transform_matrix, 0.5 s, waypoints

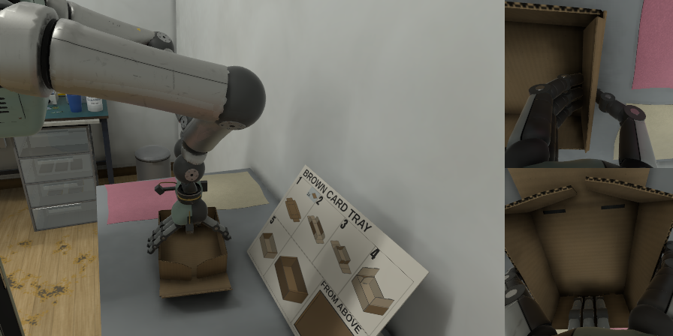R 398 -54 42, 1 0 -100, -98 18 -1, 126, tips 0 -102 125, 23 102 129, 0 103 128, -23 102 129. L 431 76 30, 1 0 -100, 20 98 0, 10, tips 0 12 141, 23 -16 145, 0 -15 145, -23 -15 145. Base. Camera 201 -793 670, 39 80 -45, 91 -41 8
right matrix: -0.183 -0.983 0.007 0.398 -0.983 0.183 -0.003 -0.054 0.002 -0.007 -1.000 0.042; gripper: 0.126; thumb: 0.000 -0.102 0.125; index: 0.023 0.102 0.129; middle: 0.000 0.103 0.128; ring: -0.023 0.102 0.129
left matrix: -0.980 0.201 0.011 0.431 0.201 0.980 0.002 0.076 -0.011 0.004 -1.000 0.030; gripper: 0.010; thumb: 0.000 0.012 0.141; index: 0.023 -0.016 0.145; middle: 0.000 -0.015 0.145; ring: -0.023 -0.015 0.145
base: 0.000 0.000 0.000

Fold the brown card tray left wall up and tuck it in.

right matrix: -0.182 -0.983 0.007 0.398 -0.983 0.182 -0.002 -0.053 0.001 -0.007 -1.000 0.042; index: 0.023 0.103 0.127; ring: -0.023 0.102 0.128
left matrix: -0.980 0.200 0.009 0.430 0.200 0.980 -0.002 0.074 -0.009 0.000 -1.000 0.021; gripper: 0.000; thumb: 0.000 -0.008 0.130; index: 0.023 -0.005 0.140; middle: 0.000 -0.004 0.141; ring: -0.023 -0.003 0.141
